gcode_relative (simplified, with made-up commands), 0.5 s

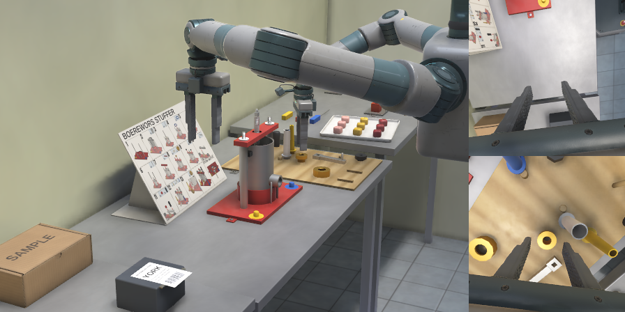R 625 -407 65, 0 0 -100, 50 -87 1, 61. L 598 369 315, 0 0 -100, -100 3 0, 57. Camera -261 1982 884, 41 -85 -32, -90 -43 0

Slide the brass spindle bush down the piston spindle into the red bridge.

T1 G91 G1 X0.1 Y-0.4 Z-29.6 A0.0 B0.3 C0.0 S60.9
